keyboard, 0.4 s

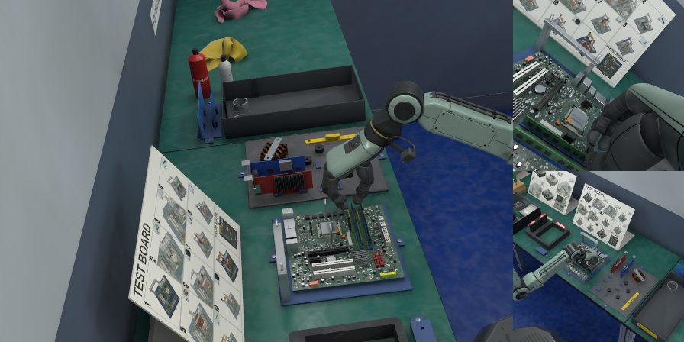R 93 926 1072, 2 100 5, -100 2 -1, 12, tips 19 41 148, 31 72 150, 8 71 149, -14 51 72. Base. Camera 991, -8 61 79, 99 12 0

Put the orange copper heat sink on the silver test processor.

> a6 r40 w8 z19 thumb 0 -11 0 index 0 10 0 middle 0 11 0 ring 0 -2 5
